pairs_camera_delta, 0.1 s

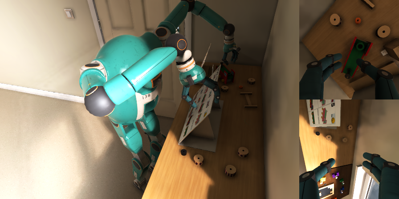R 201 6 772, 49 77 40, 83 -29 -48, 68, tips 0 -43 145, 12 42 146, -12 41 147. L 551 -261 1448, 28 72 63, -84 50 -20, 34, tips 0 26 145, 12 -25 147, -12 -25 146. Base. Camera 907, -11 -77 -62

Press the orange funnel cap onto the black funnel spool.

R: position x=+0 y=+0 z=+0 grip=+1 thumb thumb_x=+0 thumb_y=+0 thumb_z=+0 index index_x=+0 index_y=+0 index_z=+0 middle middle_x=+0 middle_y=+0 middle_z=+0 | L: position x=+21 y=+34 z=-32 rotation rx=+0.0 ry=+2.5 rz=-1.5 grip=+1 thumb thumb_x=+0 thumb_y=+0 thumb_z=+0 index index_x=+0 index_y=+0 index_z=+0 middle middle_x=+0 middle_y=+0 middle_z=+0 | base forward=+0 left=+0 turn_left=+0.0
